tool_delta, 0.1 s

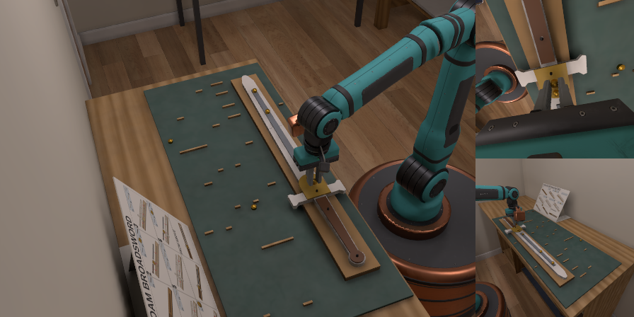R 151 1079 1000, -1 100 0, -94 0 -33, 15. Base. Camera 1167, -4 70 71, 100 5 0

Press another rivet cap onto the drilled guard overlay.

R510494512500501500485 B500500500
